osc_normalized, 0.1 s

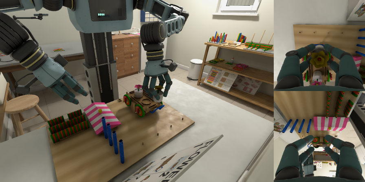R 408 -289 194, 6 51 -86, -100 4 -4, 28, tips 18 -22 131, 19 22 131, -19 22 131, -19 -22 131. L 512 -24 147, 22 -1 -98, -1 -100 1, 20, tips 19 18 130, 19 -18 130, -19 -19 130, -19 19 131. Base. Camera 829 -360 429, -69 51 -51, 59 80 0

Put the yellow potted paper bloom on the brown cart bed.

[0.000, 0.000, 0.000, 0.000, 0.000, 0.000, 0.50, 0.000, 0.000, 0.000, 0.000, 0.000, 0.000, 0.000, 0.000, 0.000, 0.000, 0.000, 0.000, -0.105, 0.009, -0.064, 0.000, 0.000, 0.000, 0.91, 0.000, 0.000, 0.000, 0.000, 0.000, 0.000, 0.000, 0.000, 0.000, 0.000, 0.000, 0.000, 0.000, 0.000, 0.000]
